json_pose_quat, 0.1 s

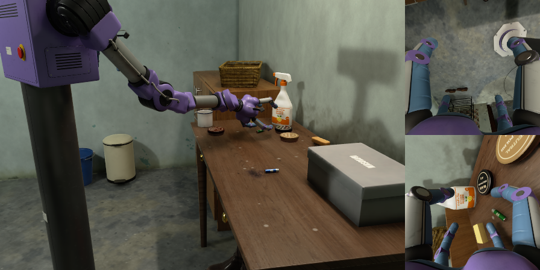R 921 -194 88, 91 -10 -40, -24 66 -71, 118, tips 0 -68 179, 69 0 179, 0 69 179, -69 0 179. L 444 406 326, 0 0 -100, 0 -100 0, 195, tips 0 110 179, 110 0 179, 0 -110 179, -110 0 179. Camera -421 -1214 516, 65 70 -30, 73 -68 -2
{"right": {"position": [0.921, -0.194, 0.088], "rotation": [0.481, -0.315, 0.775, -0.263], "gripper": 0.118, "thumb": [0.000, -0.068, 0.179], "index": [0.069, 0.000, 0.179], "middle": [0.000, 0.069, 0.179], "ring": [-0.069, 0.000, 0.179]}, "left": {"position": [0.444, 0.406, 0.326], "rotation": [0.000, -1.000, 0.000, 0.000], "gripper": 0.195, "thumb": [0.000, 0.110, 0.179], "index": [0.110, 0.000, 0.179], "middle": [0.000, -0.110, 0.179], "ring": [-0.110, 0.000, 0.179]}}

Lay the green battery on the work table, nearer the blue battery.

{"right": {"position": [0.916, -0.191, 0.085], "rotation": [0.454, -0.323, 0.796, -0.237], "gripper": 0.097, "thumb": [0.000, -0.057, 0.179], "index": [0.057, 0.000, 0.179], "middle": [0.000, 0.057, 0.179], "ring": [-0.057, 0.000, 0.179]}}
